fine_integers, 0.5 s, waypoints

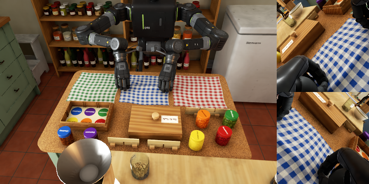R 611 -115 873, 1 0 -100, 97 24 1, 0, tips 16 49 118, 21 57 123, 4 66 124, -13 62 122, -28 64 109. L 614 81 873, 1 0 -100, -96 29 -1, 0, tips 16 -47 119, 21 -57 123, 5 -63 124, -12 -60 122, -28 -62 109. Base. Camera 1469 63 1590, -75 -10 -66, -10 99 -3
61071,-11516,87320,19312,24653,78,0,1642,4906,11821,2111,5702,12329,437,6649,12373,-1260,6193,12165,-2795,6370,10917,61439,8062,87325,-18690,25152,-85,0,1643,-4712,11865,2096,-5653,12309,457,-6273,12371,-1220,-5974,12157,-2778,-6209,10922,0,0,0

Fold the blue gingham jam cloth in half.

61079,-11495,87305,19477,24707,-28,0,1800,6104,11270,2051,4583,11921,432,5735,12211,-1259,5794,12166,-2798,6017,10917,61343,8106,87270,-18877,25112,47,0,1696,-5444,11670,2023,-5125,12168,407,-5645,12352,-1220,-5754,12157,-2783,-5974,10922,-12,-9,-1
